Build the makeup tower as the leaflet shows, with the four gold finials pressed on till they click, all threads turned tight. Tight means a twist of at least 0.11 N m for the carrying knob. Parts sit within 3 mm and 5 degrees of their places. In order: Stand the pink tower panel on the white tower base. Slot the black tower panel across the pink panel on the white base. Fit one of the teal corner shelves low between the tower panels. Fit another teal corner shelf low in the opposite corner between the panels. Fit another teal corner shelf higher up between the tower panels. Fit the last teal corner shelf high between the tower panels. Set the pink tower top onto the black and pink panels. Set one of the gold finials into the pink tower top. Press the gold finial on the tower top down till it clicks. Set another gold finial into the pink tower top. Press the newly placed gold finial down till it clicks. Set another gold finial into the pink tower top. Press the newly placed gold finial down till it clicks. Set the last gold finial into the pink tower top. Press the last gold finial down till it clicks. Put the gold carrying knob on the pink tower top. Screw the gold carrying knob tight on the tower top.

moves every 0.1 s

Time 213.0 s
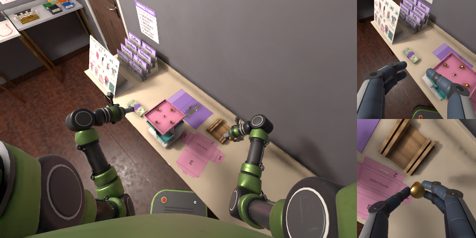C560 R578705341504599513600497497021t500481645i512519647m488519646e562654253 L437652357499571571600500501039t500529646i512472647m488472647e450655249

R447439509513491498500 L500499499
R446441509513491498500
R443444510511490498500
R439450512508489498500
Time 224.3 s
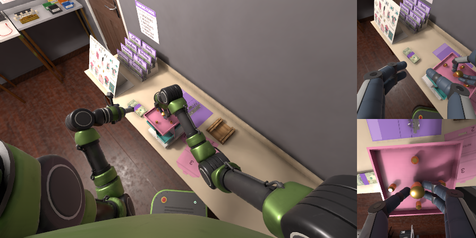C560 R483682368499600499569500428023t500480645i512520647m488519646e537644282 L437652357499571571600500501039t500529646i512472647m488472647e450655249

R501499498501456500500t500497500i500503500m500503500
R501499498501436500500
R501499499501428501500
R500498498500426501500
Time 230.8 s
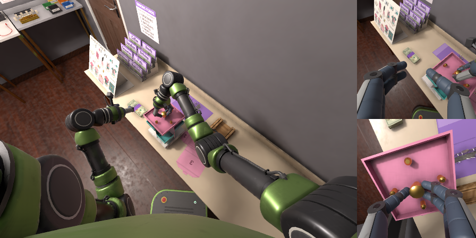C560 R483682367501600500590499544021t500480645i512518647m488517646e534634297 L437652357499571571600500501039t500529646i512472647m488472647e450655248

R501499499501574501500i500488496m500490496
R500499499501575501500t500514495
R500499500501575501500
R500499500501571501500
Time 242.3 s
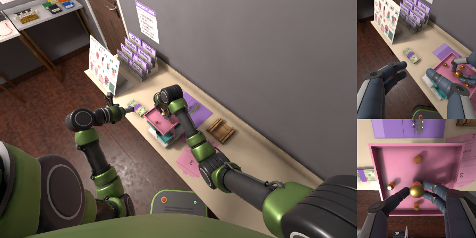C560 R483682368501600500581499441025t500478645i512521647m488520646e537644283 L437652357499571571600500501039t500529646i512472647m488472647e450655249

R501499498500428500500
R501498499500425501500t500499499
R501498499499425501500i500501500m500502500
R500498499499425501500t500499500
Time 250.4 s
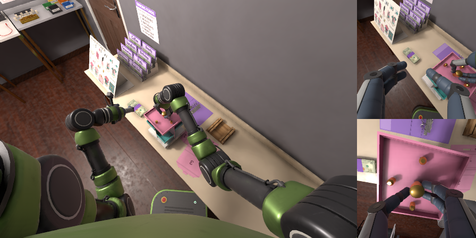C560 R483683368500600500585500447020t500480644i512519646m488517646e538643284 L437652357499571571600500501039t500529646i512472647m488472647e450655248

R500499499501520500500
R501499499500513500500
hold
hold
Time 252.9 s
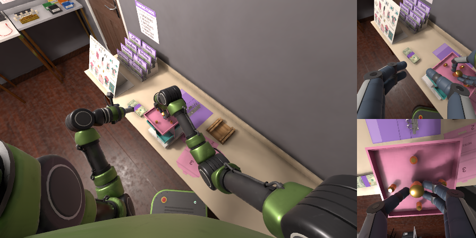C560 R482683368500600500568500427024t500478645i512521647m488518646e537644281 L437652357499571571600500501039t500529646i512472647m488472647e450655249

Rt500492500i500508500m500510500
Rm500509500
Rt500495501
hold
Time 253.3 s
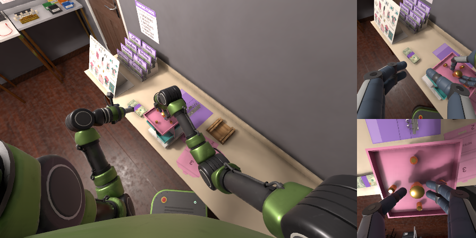C560 R482683368500600500568500426040t500471645i512528647m488527646e537644281 L437652357499571571600500501039t500529646i512472647m488472647e450655248

hold
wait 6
R502484499
R503469496501499500500t500496500i500504500m500504501
R509456484506495497500t500495500i500505500m500505501
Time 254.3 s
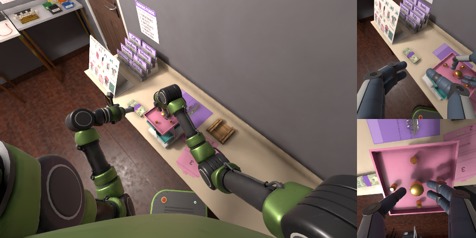C560 R483679368500600500568500427042t500470646i512529647m488529646e537644282 L437652357499571571600500501039t500529646i512472647m488472647e450655248

R517454469511489495500t500496500i500503500m500504500
R525459453516484492500t500491500i500509500m500509500
R529466446519481491500t500497500i500503500m500504500
R527475449517483491500t500491500i500509500m500509500
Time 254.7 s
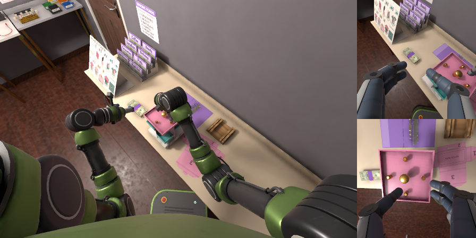C560 R489665356506598517578506438057t500462646i512536647m488537647e542649270 L437652357499571571600500501039t500529646i512472647m488472647e450655248

R523481459514486492500
R514489475509491495500i500506500
R507495488
hold
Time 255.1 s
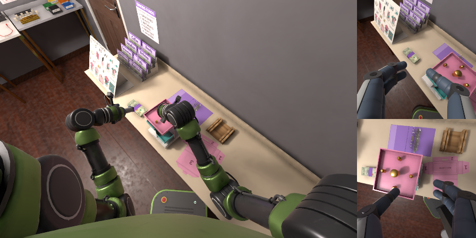C560 R495660347509595530586508450069t500456646i512542647m488542647e547653260 L437652357499571571600500501039t500529646i512472647m488472647e450655249

hold
hold
R501499498
hold
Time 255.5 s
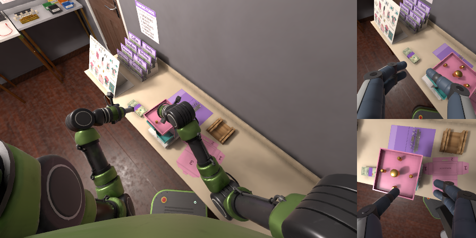C560 R495660346509595530586508450069t500456646i512543647m488542647e548653259 L437652357499571571600500501039t500529646i512472647m488472647e450655249

hold
hold
hold
hold
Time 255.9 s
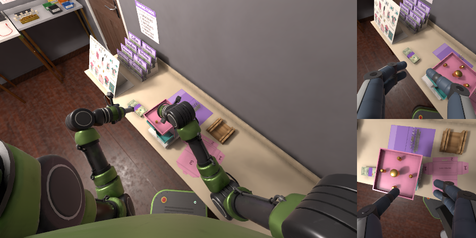C560 R495660346509595530586508450069t500456646i512543647m488542647e548653260 L437652357499571571600500501039t500529646i512472647m488472647e450655249

hold
R500500499
hold
hold
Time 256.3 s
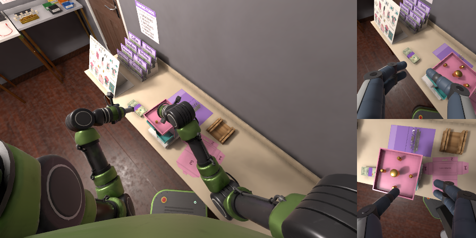C560 R495660346509595530586508450069t500456646i512543647m488542647e548653260 L437652357499571571600500501039t500529646i512472647m488472647e450655249

hold
hold
hold
hold
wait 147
done
